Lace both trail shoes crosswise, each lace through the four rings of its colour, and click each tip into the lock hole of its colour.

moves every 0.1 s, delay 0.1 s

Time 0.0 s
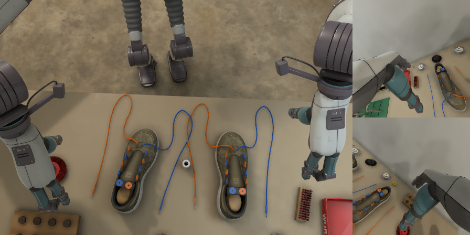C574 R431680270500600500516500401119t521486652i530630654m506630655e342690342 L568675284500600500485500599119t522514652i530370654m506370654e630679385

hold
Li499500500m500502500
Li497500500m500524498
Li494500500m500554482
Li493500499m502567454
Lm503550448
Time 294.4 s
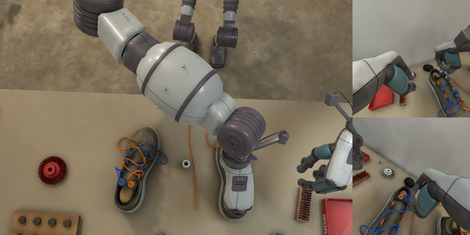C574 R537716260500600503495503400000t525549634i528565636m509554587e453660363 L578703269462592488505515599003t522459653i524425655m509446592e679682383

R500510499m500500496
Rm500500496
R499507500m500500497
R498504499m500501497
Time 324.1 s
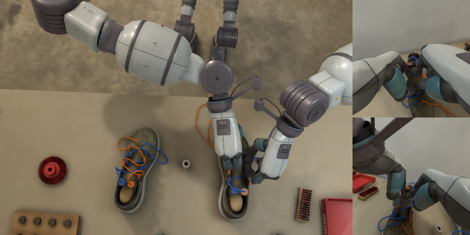C574 R541720279529587460486462408000t521548653i525568654m509555580e423671372 L547724278463593499496499600000t523452634i528433636m509444579e665681368

Lt501507500i499492500m500500507
Lt501504500i499495500m500500507
Lm500501506
Lm500501505
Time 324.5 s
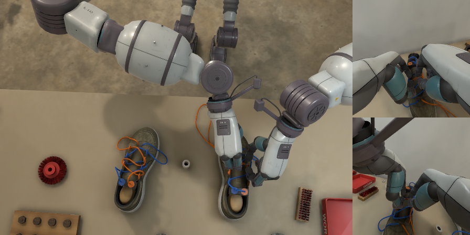C574 R541720279529587460486462408000t521548653i525568654m509555579e423671372 L547724278463593499496499600004t524459634i527425636m509445588e665681368

Lm500501503
L501499500
L504498500
R500501500 L508498500
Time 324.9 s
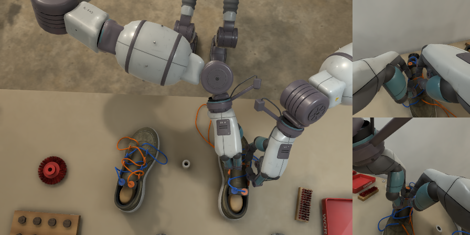C574 R541720279529587460486462408000t521548653i525568654m509555579e423671372 L547724278463593499496499600003t524459634i527425636m509446592e665681368

R500504500500500499500 L513500501501499500500
R499508500500500498500 L517503501
R498512500500500497500 L520506500
R498514500500500497500 L517507500500500499500
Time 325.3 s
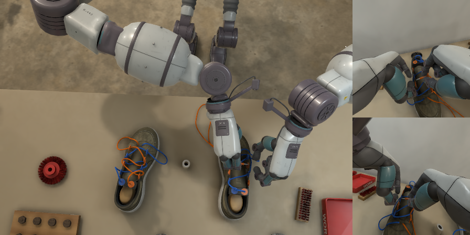C574 R540722279530586460485462408000t521548653i525568654m509555579e422673372 L553724279463593499495499600003t524459634i527425636m509446592e668682371

R499514500500500498500 L512508501
R500512500 L506506501
R500509500500500499500 L502504500
R500504500 L499502500
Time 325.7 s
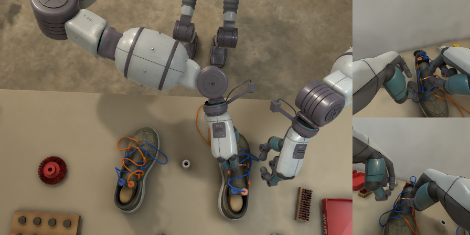C574 R540727280533586460484463408000t521548653i525568654m509555579e421678372 L558727279464593499495499600003t524459634i527425636m509446592e671684374

R500502500 L499501500
hold
hold
hold
R500500500499500500500 L497502499499500500500
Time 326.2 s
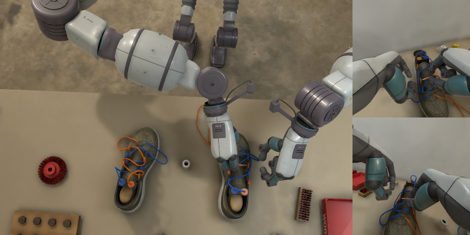C574 R540728280533585460484463408000t521548653i525568654m509555579e420679372 L558728279464593499495499600003t524459634i527425636m509446592e671684374

R500500500498499500500 L494504499497500500500
R501500500497499499500 L490506499495500500500e498499498
R502500501497500499500 L488508498494499500500
R502500501 L490509498494499500500
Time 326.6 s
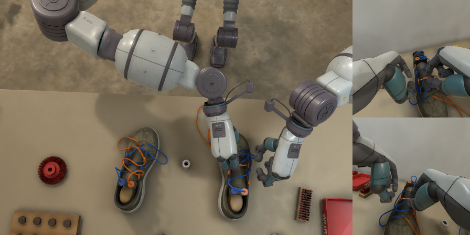C574 R541728279534584457485460410000t521548653i525568654m509555579e420680372 L555730278464593494495504600003t524459634i527425636m509446592e671685373

R504501500498500500500 L493511499
R505501500 L496510500
R505501500e504497498 L498510500499500500500
R504500500 L500506500
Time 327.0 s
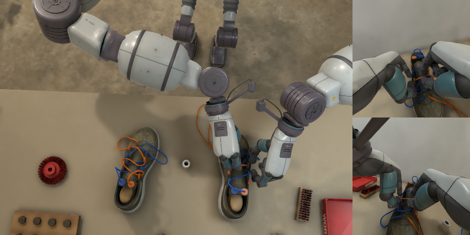C574 R542729279534583455484458411000t521548653i525568654m509555579e421681371 L552734277464593490494508599003t524459634i527425636m509446592e669686371

R504500500
R506501500 L500500500
R507502500 L500500500
R506502500 L501499501
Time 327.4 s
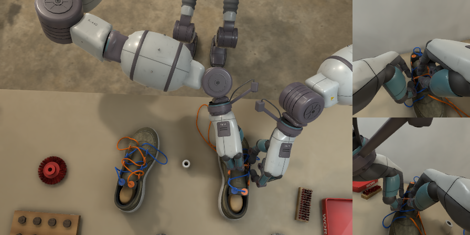C574 R544729280534583455485458410000t521548653i525568654m509555579e423680370 L552735277464593489494509599003t524459634i527425636m509446592e670687371

R504501500 L501498502
R502500500 L501498502
L500498502
L500499501
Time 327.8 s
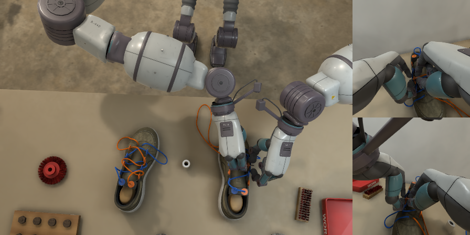C574 R546729279534583455484458411000t521548653i525568654m509555579e424681369 L552734278464593489494509599003t524459634i527425636m509446592e670687372

R501500500
hold
hold
hold
Lt500498500i500502500
